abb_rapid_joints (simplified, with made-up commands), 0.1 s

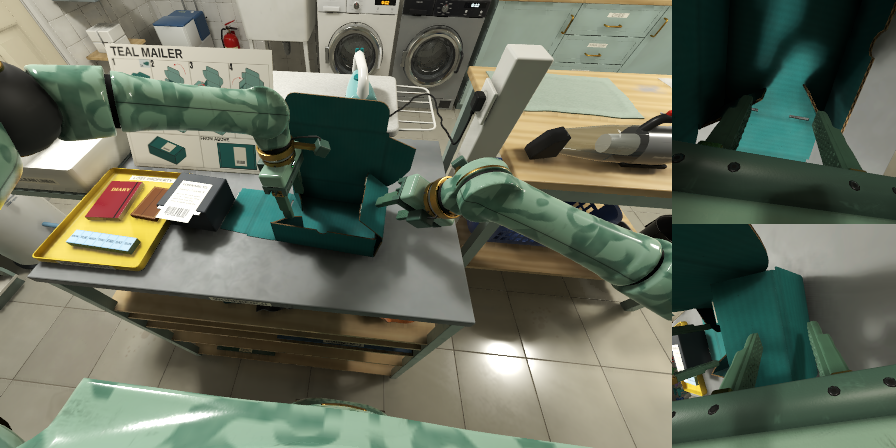R joints 59 39 -68 110 70 -66 94, 508 -70 91, 42 50 -76, -4 -82 -57, 49. L joints 99 29 -113 85 121 -76 -22, 521 147 75, -1 -10 -99, -99 10 0, 65. Torso joints 359. Base. Head 6 53. Camera 131 7 527, 59 7 -80, 11 -99 0
T_ROB_R: MoveAbsJ [58.7,39.5,-68.0,110.1,69.9,-66.2,94.4], v10, fine, tool0;
T_ROB_R: g_MoveTo 49.3;
T_ROB_L: MoveAbsJ [98.9,29.4,-112.7,84.9,120.8,-76.4,-22.2], v10, fine, tool0;
T_ROB_L: g_MoveTo 65.4;
Set_torso [358.7];
Set_base [0.0,0.0,0.0];
Set_head [6.4,53.3];

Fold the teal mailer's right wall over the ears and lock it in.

T_ROB_R: MoveAbsJ [57.3,37.5,-67.6,108.3,68.5,-63.1,93.4], v150, fine, tool0;
T_ROB_R: g_MoveTo 49.4;
T_ROB_L: MoveAbsJ [98.1,29.3,-112.9,84.3,120.0,-75.8,-22.7], v40, fine, tool0;
T_ROB_L: g_MoveTo 65.7;
Set_base [0.0,0.1,0.0];
